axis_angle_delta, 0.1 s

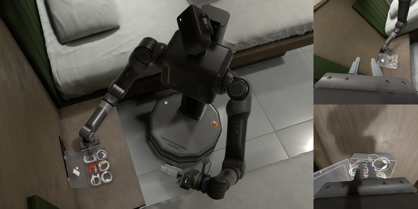R 533 -388 47, 21 8 -97, -74 66 -11, 13. L 574 95 632, 2 -97 -25, -54 20 -82, 33. Camera 894 205 1843, -41 -20 -89, -45 89 1

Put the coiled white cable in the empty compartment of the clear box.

right position: -0.2 -0.1 1.1; rotation: 0.46 -0.01 -0.89 1.1
left position: 0.0 0.0 0.0
